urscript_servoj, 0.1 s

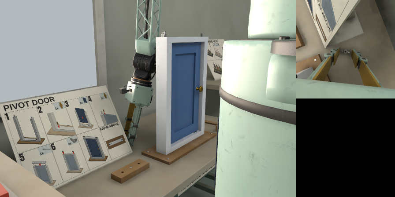R joints 32 71 95 45 21 -135, 741 -340 33, 12 22 -97, 87 -49 -1, 52. Torso joints 222. Base. Camera -28 397 455, 64 -73 -23, -75 -66 -1
servoj([0.5548, 1.2308, 1.6578, 0.7777, 0.3688, -2.3541])
rq_move(179)
set_torso([0.222])
set_base([0.000, 0.000, 0.0000])

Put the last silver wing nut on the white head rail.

rq_move(237)
set_base([0.000, 0.000, 0.0001])
